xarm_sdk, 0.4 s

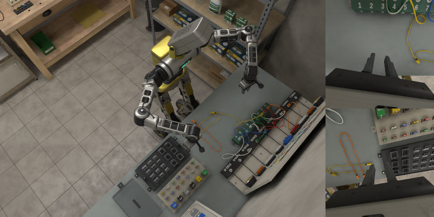R 470 -330 1027, 0 0 -100, 0 -100 0, 28. L 469 211 993, 7 -2 -100, -21 -98 0, 28. Base. Camera 726 -736 2469, -34 29 -89, 71 70 -5
right.set_servo_cartesian([470.2, -330.2, 1027.3, 179.9, -0.1, 0.0])
right.set_gripper_position(214)
left.set_servo_cartesian([469.1, 210.9, 992.6, 179.7, -4.2, -12.4])
left.set_gripper_position(215)
base.move(0.0, 0.0, 0.0)

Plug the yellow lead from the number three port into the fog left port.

right.set_servo_cartesian([470.1, -330.1, 1027.3, 180.0, -0.1, 0.0])
left.set_servo_cartesian([430.1, 103.8, 964.0, 179.7, 11.6, 12.3])
base.move(-0.1, 0.0, 0.0)
